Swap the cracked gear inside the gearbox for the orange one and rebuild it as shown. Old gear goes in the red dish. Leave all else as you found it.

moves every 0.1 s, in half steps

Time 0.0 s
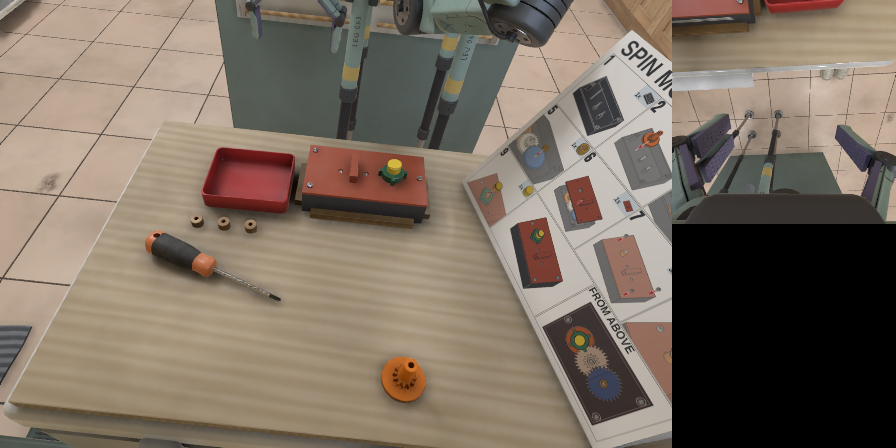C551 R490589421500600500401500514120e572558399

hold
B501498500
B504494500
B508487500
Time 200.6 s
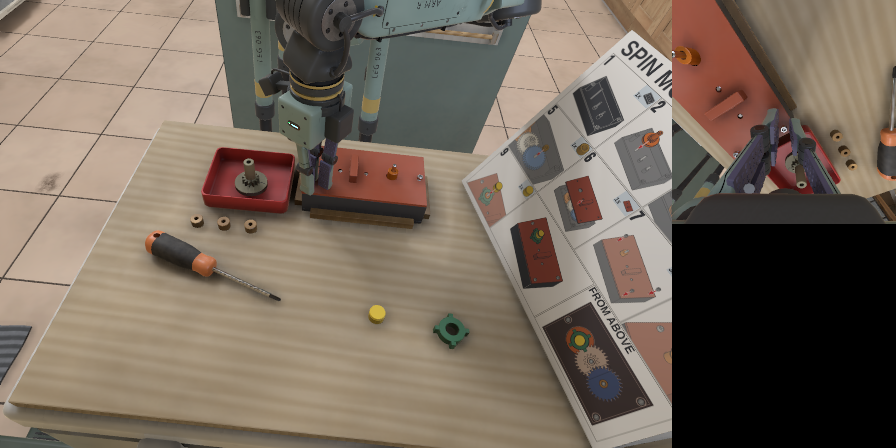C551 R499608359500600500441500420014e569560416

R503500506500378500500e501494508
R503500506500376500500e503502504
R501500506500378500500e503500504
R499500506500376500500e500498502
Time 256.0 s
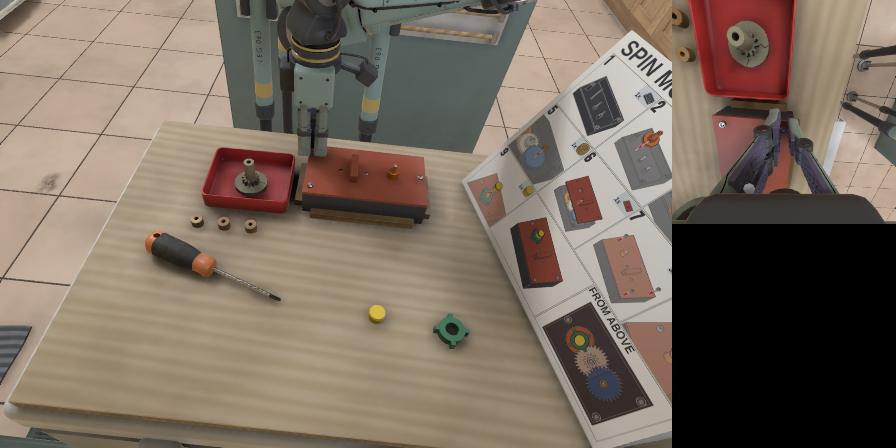C551 R499609379500600500500500600009e574559428

hold
hold
R500500502500514500500
R501500504500558500500
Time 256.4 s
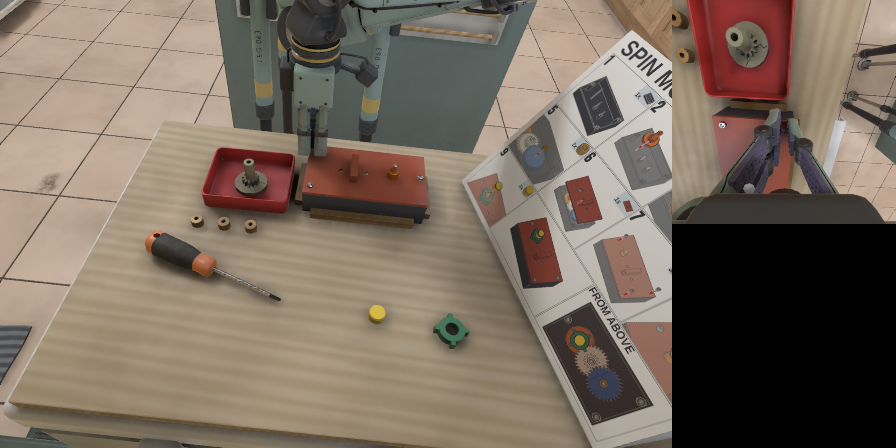C551 R499609380500600500504500600008e574560428

R501500506500598500500
R503500506500616502500e511550476
R503498504500618502500e505518495
R504500503500616500500e501496508
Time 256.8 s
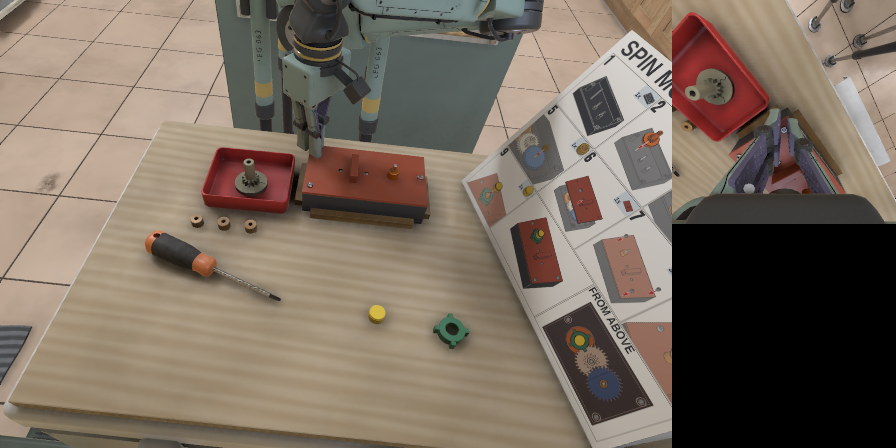C551 R499609381500600500573500569008e576568424

R506500503500620500500e499492510
R506498503500620500500e501496510
R506498501500622500500e503504504
R506498499500620500500e502504502
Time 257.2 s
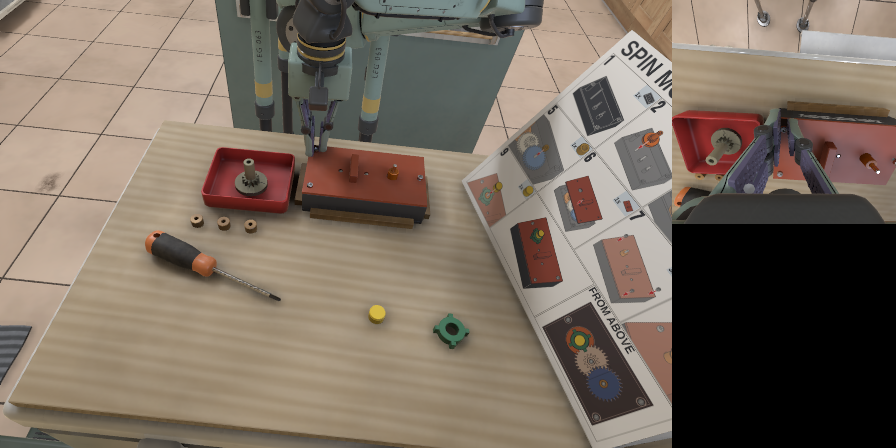C551 R500609381500600500600500499008e576568425

R506498497500616500500e501496504
R506498497500620500500e501492508
R505500495500620500500e502504500
R503500494498620500500e499506496
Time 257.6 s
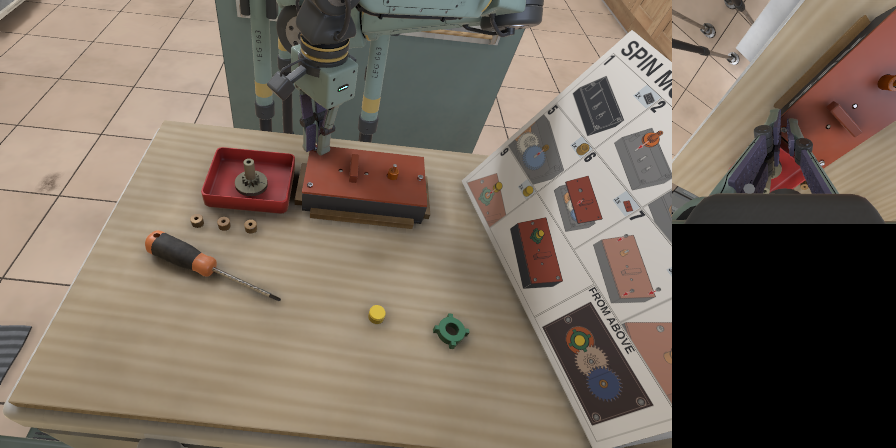C551 R502609380500600501555500416008e577568426

R501498494500618500500e500496500
R501498494500616500500e498490502
R499498494500620500500e498494498
R497498494500620502500e499508490
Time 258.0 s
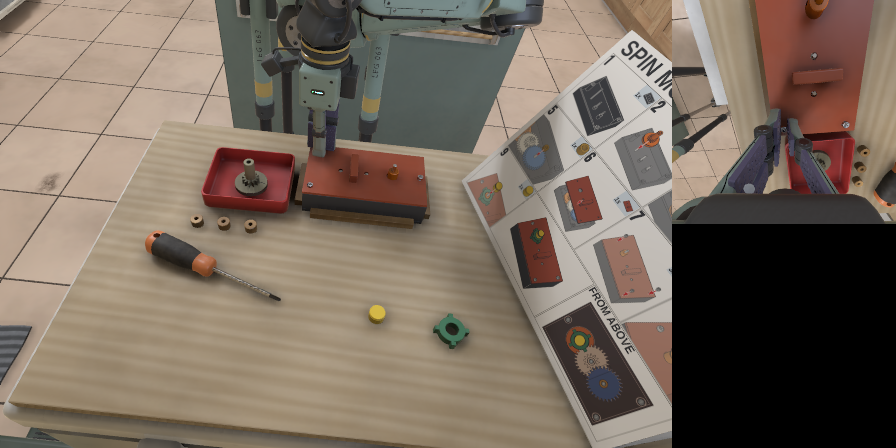C551 R502609379500600500471500404008e576568426

R497498494500604502500e497498496
R498500498500562500500
R500498500498520500500
hold
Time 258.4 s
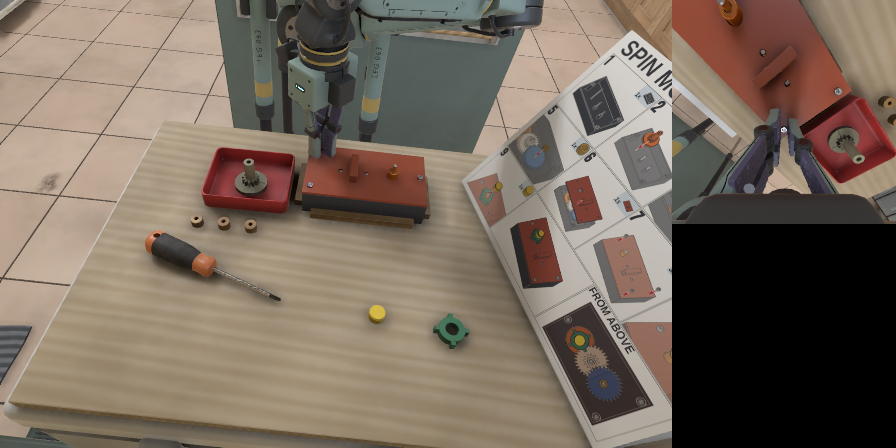C551 R501609378500600500430500428008e576568425

R500498500500500500500
R500500500500504500500
R500500500500520500500e499504496
R498498498500532500500e499504494
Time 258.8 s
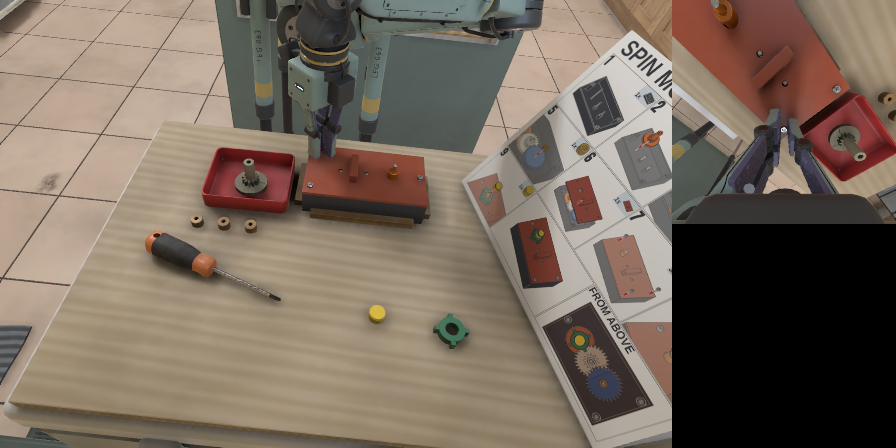C551 R501609378500600500425500433008e576568425

R498498498500538500500e496488503
R498498498500540500500e498490502
R498498500500540500500
R498500500500536500500
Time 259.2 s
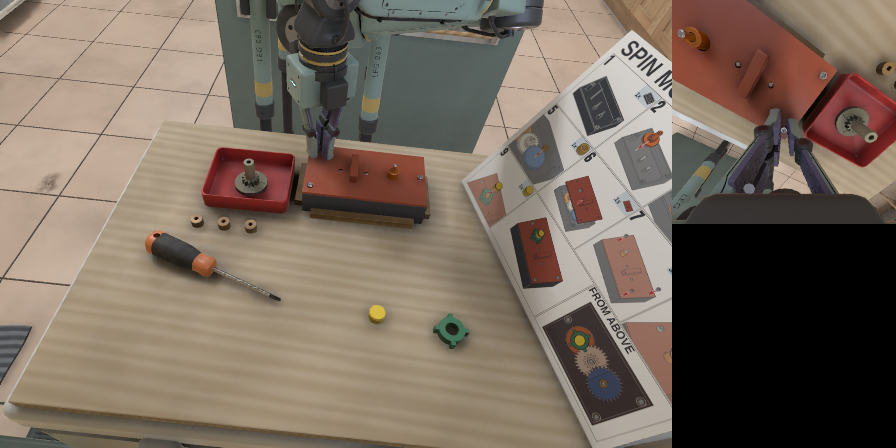C551 R501609378500600500410500457008e576568424

R498498500500526500500e499504496
R500498500500518500500e499488508
R500498500500514500500e497482510
R500498500500512500500e497486506
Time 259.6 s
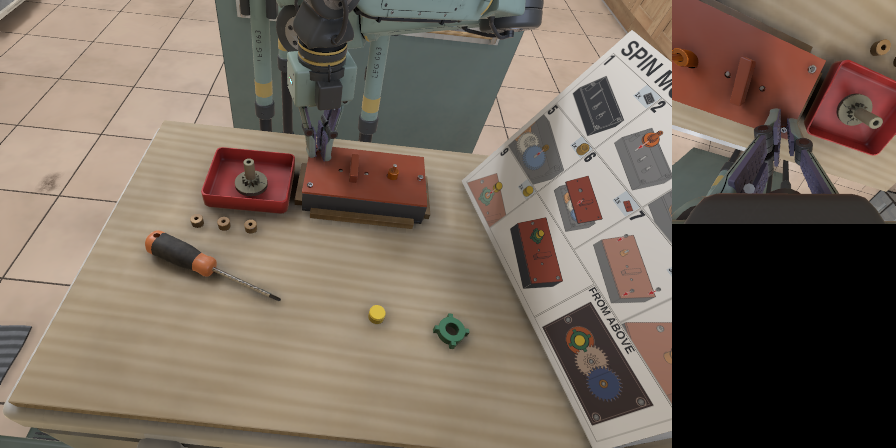C551 R501609378500600500404500472008e576567424

R500500500500498500500e500502498
hold
hold
hold
hold
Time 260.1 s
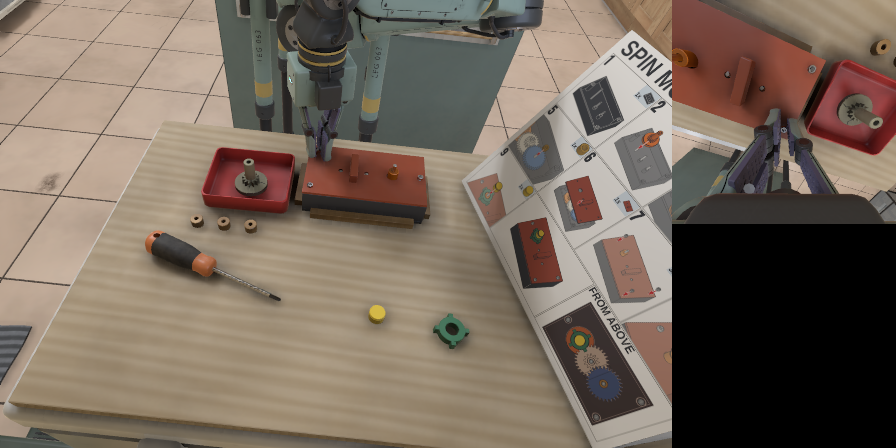C551 R501609378500600500404500471008e576568424

R500500500500516500500
R498500498500534500500e501512490
R498500498500542500500e498494500
R498500498500538500500e499488506
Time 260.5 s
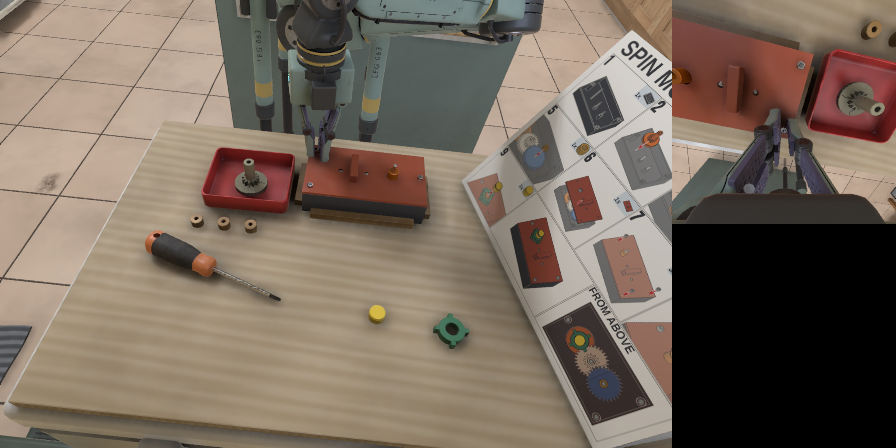C551 R500609378500600500400500490008e576568423

R498500500500522500500
R500500500500508500500
hold
hold
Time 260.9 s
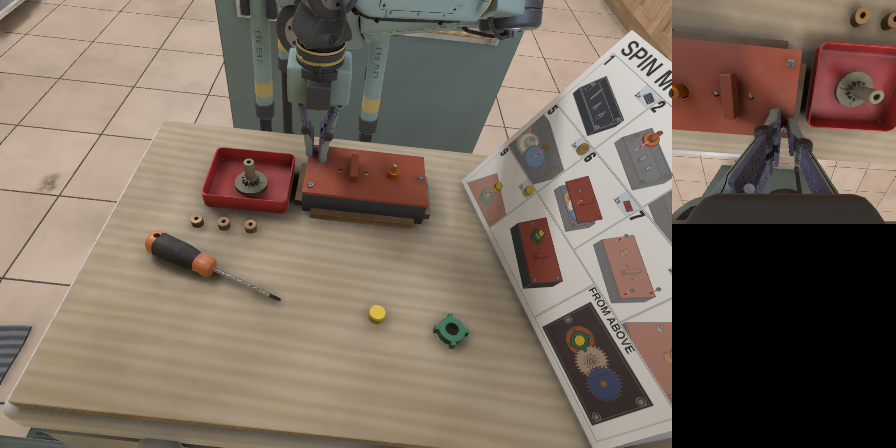C551 R500609378500600500400500500008e576568423

R500500500500500500510
R500500500500500500508
hold
hold
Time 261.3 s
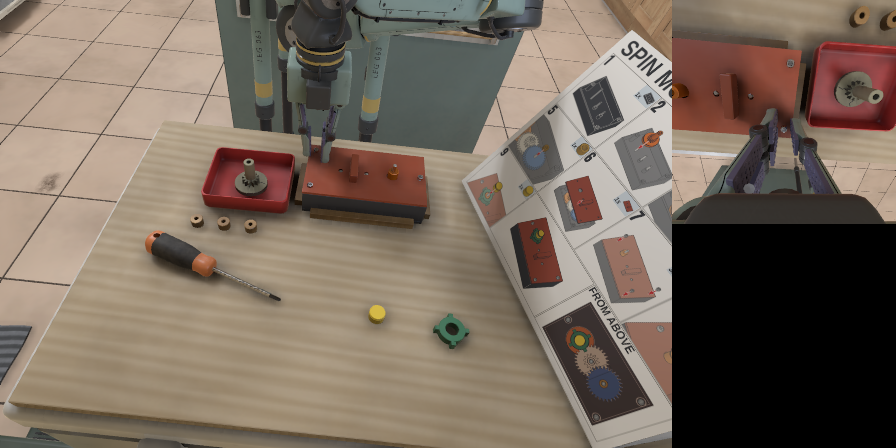C551 R500609378500600500400500500016e576568423

hold
hold
R502488500500482500500
R504474497500458500500
R510470497500426500503e491446538
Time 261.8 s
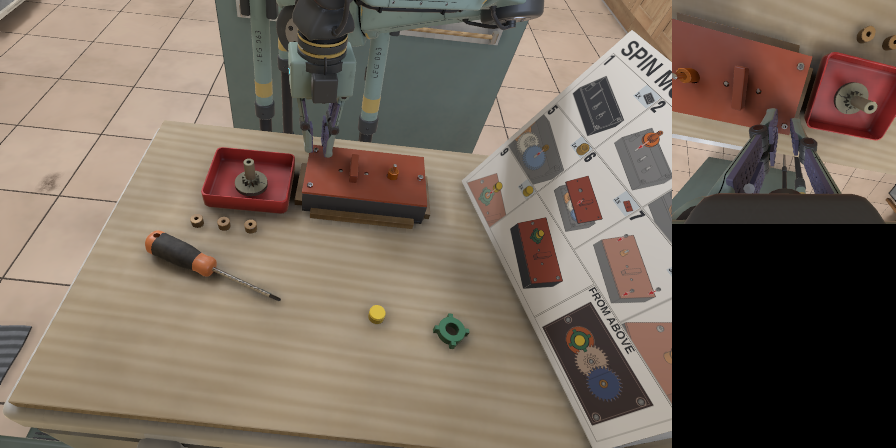C551 R501605378500600500402500479016e575564425

R517474494500402500500e493454539
R525478493500390500500e501482526
R527482490500386500500e506500515
R531486490500382500500e506504515
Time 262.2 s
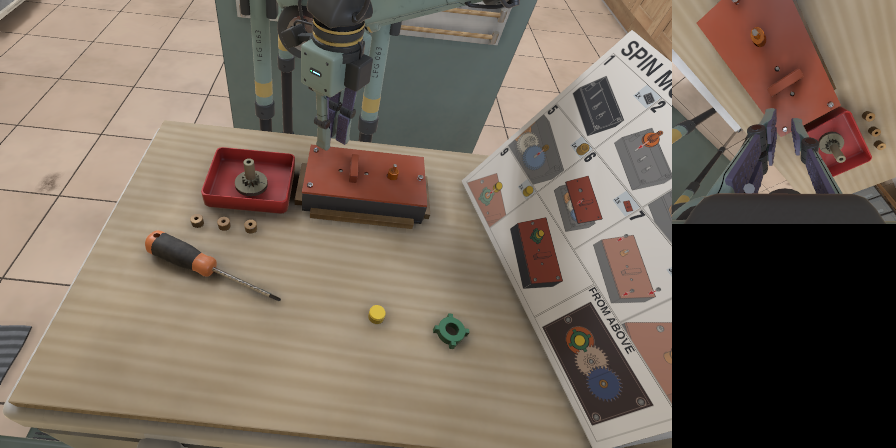C551 R506601376500600500448500415019e575559431

R531488490500386500500e508508515
R533490490500384500500e506504515
R533492490500384500500e503496520
R533492490500386500500e504500518
